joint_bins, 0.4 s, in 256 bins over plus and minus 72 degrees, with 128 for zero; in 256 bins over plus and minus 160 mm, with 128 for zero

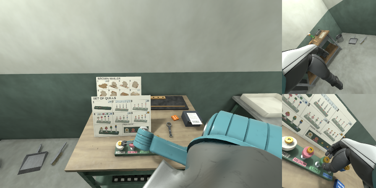R joints -11 26 -17 129 -17 -100 74, 313 -309 958, 0 0 -100, 60 -80 0, 25, tips 15 26 124, 23 67 125, 6 65 125. L joints 38 119 -38 135 71 -56 71, 330 461 1231, 1 0 -100, -87 -50 -1, 96, tips 15 12 123, 21 -106 124, 4 -106 125. Torso joints 470. Base. Head -46 36. Camera 87 -63 1542, 56 -58 -59, -72 -70 0

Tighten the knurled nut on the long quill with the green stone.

127 129 130 128 129 129 128 44 128 130 128 128 123 128 128 127 128 128 128 128 128 128 128 128 255 128 128 128 128 128 128 128 128 128 128 128 128 128 128 128
